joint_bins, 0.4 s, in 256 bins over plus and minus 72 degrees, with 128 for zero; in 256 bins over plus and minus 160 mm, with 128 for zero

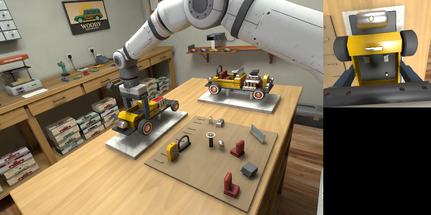R joints 3 57 59 0 64 -93, 763 -40 110, 0 0 -100, 100 0 0, 92. Torso joints 543. Camera 213 403 451, 62 -66 -43, -77 -62 -15

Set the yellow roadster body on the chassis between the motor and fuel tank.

128 127 128 128 128 128 247 128
